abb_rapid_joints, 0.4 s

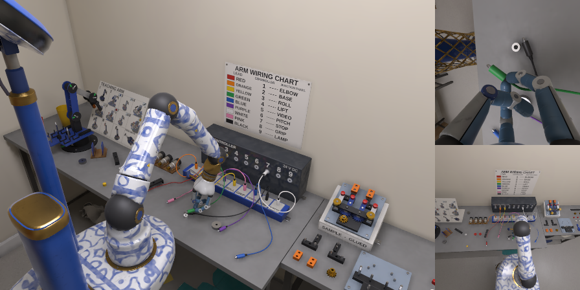R joints -18 42 -23 110 29 55 1, 411 36 873, -34 16 -93, 83 -41 -37, 14, tips 0 29 101, 9 1 143, -8 1 143. Torso joints 575. Base. Camera -372 -681 1841, 67 52 -53, 62 -79 1
MoveAbsJ [-17.7,42.4,-22.8,110.4,29.3,54.9,1.3], vmax, fine, tool0;
g_MoveTo 14.4;
Set_thumb [0.0,28.6,101.3];
Set_index [8.8,1.4,143.0];
Set_middle [-8.0,1.3,143.0];
Set_torso [574.7];
Set_base [0.0,0.0,0.0];

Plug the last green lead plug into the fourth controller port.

MoveAbsJ [-19.8,31.0,-29.4,111.3,35.8,64.0,19.9], vmax, fine, tool0;
g_MoveTo 0.0;
Set_thumb [0.0,28.5,101.4];
Set_index [-4.4,0.8,136.3];
Set_middle [4.9,0.8,136.4];
Set_base [-0.1,0.0,0.0];
